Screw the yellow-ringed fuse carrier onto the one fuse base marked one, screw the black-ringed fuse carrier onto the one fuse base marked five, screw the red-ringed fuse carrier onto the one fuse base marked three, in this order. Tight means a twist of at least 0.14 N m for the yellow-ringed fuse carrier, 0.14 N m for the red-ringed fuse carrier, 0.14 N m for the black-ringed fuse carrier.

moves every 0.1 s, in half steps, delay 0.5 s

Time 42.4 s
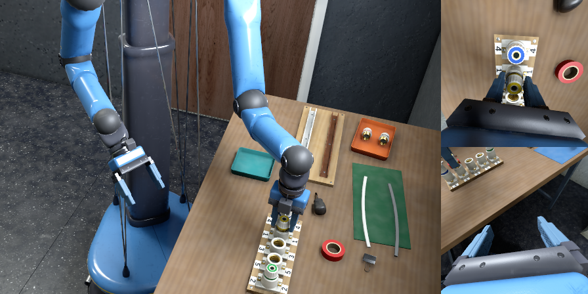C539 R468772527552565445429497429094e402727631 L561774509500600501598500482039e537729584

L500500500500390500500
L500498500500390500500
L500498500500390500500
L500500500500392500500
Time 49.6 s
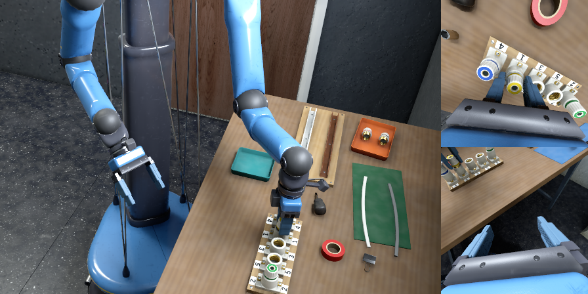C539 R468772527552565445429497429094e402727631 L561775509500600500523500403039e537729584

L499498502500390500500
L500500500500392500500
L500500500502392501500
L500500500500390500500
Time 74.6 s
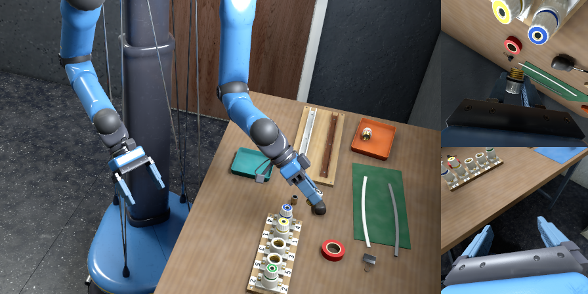C539 R468772527552565445429497429094e402727631 L580758514570559459524535591032e526740614

L445518427509520475500
L461532446505516482500
L481550474501508491500
L496550495
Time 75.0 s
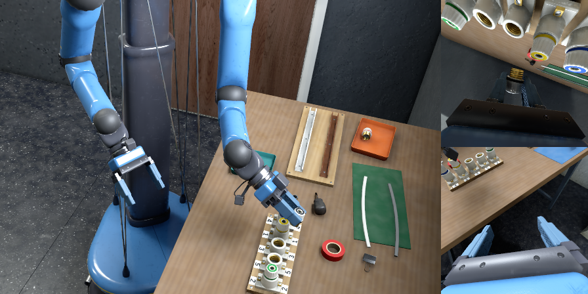C539 R468772527552565445429497429094e402727631 L566758495574546451546519587032e523738602

L502526501
hold
L501500503502500501500
L501500503
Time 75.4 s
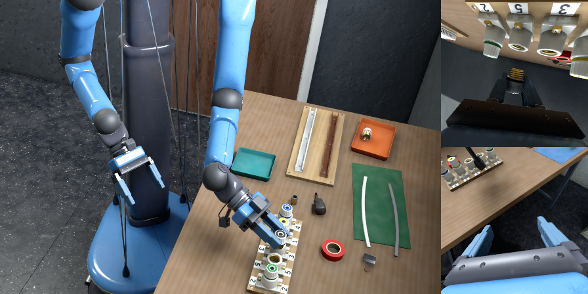C539 R468772527552565445429497429094e402727631 L556764481574536443559506581032e520735593

hold
hold
L500504500
L499510502502500501500
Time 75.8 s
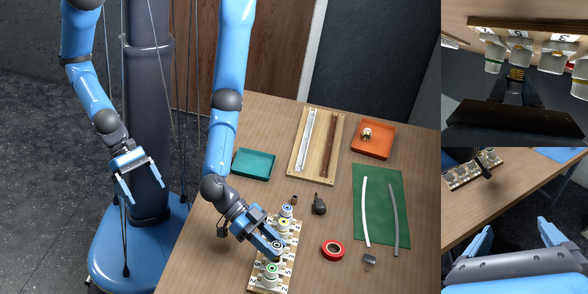C539 R468772527552565445429497429094e402727631 L556769481574536443559506580032e520734593

L499512502
L499512502
L500508500
L499508502502500501500
hold
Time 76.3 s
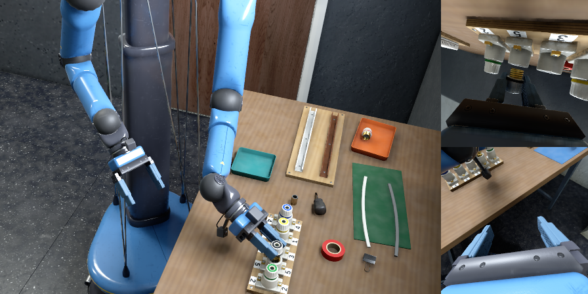C539 R468772527552565445429497429094e402727631 L556770481574536443559506580032e520734593

hold
hold
L498502503502500501510
L498502503502500501508
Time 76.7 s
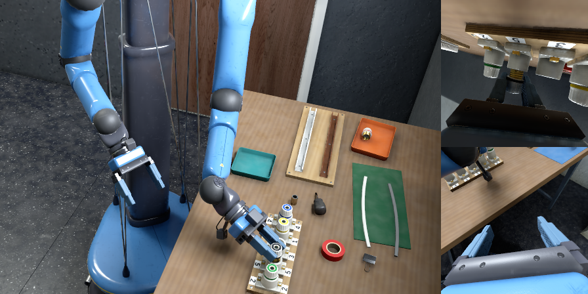C539 R468772527552565445429497429094e402727631 L556772481574536443559506580033e520734592

hold
hold
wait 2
L504500500506480513500
L506500502520446539500
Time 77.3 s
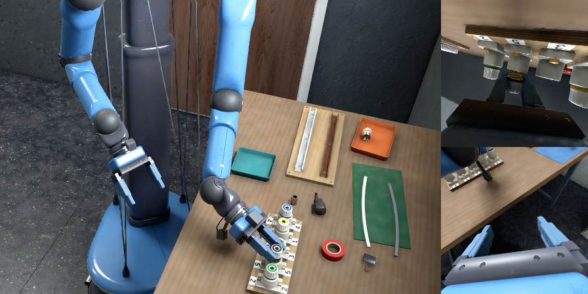C539 R468772527552565445429497429094e402727631 L556772481573537443559505580042e520734592

L499498502527424558500
L495500504522416566500
L495500504510414570500
L497498505499414573500
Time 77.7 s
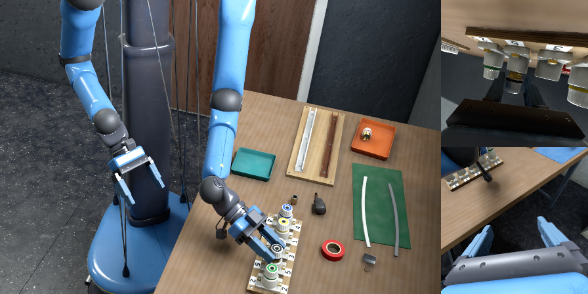C539 R468772527552565445429497429094e402727631 L556773482574539445558505582040e520733590

L496500507488416571500
L495500504477414569500
L494502501471410557500
L497502498469404542500
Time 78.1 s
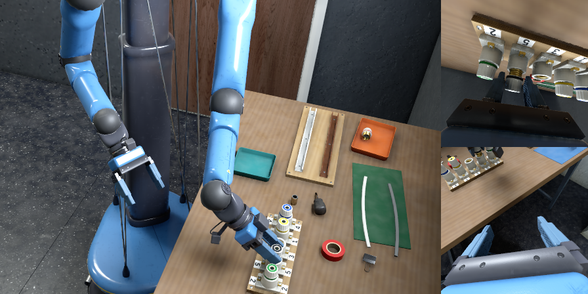C539 R468772527552565445429497429094e402727631 L556773482566575494503506600040e522713562

L498502499478418524500
L498500499489452510500
L498500499496480502500
hold
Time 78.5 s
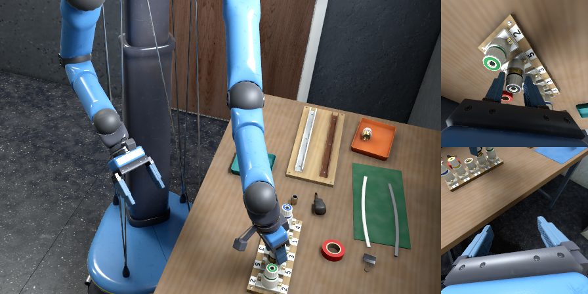C539 R468772527552565445429497429094e402727631 L555773483518598510440503580040e535706556

hold
L500498500500502500460
hold
hold
